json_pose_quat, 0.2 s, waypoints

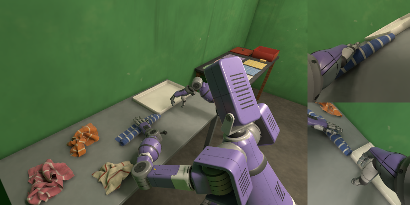R 575 -305 953, 0 0 -100, 94 35 0, 54, tips 15 12 124, 21 81 125, 4 81 125, -12 81 122. L 650 -37 827, 42 -26 -87, -86 20 -47, 30, tips 56 -103 76, 27 -143 97, 4 -153 102, -17 -145 98. Base. Camera 5 653 1702, 53 -64 -56, -75 -66 5
{"right": {"position": [0.575, -0.305, 0.953], "rotation": [0.001, -0.571, -0.821, 0.001], "gripper": 0.054, "thumb": [0.015, 0.012, 0.124], "index": [0.021, 0.081, 0.125], "middle": [0.004, 0.081, 0.125], "ring": [-0.012, 0.081, 0.122]}, "left": {"position": [0.650, -0.037, 0.827], "rotation": [0.093, -0.585, 0.770, -0.238], "gripper": 0.030, "thumb": [0.056, -0.103, 0.076], "index": [0.027, -0.143, 0.097], "middle": [0.004, -0.153, 0.102], "ring": [-0.017, -0.145, 0.098]}, "base": [0.000, 0.000, 0.000]}

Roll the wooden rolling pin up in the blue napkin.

{"left": {"position": [0.622, -0.037, 0.831], "thumb": [0.056, -0.103, 0.075], "index": [0.027, -0.143, 0.098], "ring": [-0.018, -0.144, 0.098]}}
